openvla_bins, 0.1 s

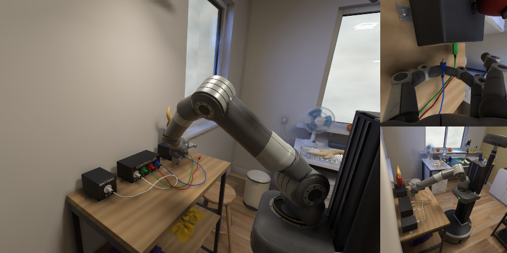R -46 180 1082, 16 48 86, 54 -77 34, 5, tips 0 -16 157, 30 94 176, 0 12 159, -30 95 176. Base. Camera 1342, 5 -97 -25

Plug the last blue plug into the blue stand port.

124 127 130 120 132 119 0 128 128 128 128 128 128 128 128 128 128 128 128 128 128 128
